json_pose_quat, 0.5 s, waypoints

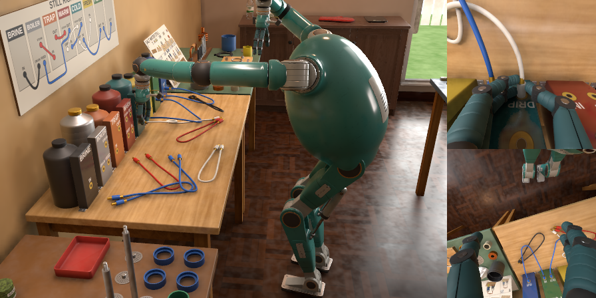R 325 -177 301, 1 0 -100, 0 100 0, 126, tips 0 -75 146, 12 74 147, -12 74 147. L 705 259 68, 6 2 -100, -23 97 1, 7, tips 0 13 144, 12 -10 146, -12 -12 146. Base. Camera -285 1756 821, 34 -82 -45, -93 -38 -2
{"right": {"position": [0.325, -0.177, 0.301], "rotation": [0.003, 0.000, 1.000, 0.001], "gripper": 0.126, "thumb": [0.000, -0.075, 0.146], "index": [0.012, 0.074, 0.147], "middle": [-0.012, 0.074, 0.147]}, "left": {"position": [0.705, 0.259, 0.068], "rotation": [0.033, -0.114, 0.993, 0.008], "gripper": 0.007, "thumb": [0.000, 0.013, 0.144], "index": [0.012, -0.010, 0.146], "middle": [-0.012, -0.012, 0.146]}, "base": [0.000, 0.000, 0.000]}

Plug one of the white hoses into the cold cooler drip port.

{"right": {"position": [0.327, -0.176, 0.301], "rotation": [0.002, 0.000, 1.000, 0.001]}, "left": {"position": [0.704, 0.260, 0.069], "rotation": [0.042, -0.115, 0.992, 0.009], "gripper": 0.000, "thumb": [0.000, 0.008, 0.141], "index": [0.012, -0.009, 0.143], "middle": [-0.012, -0.009, 0.144]}}
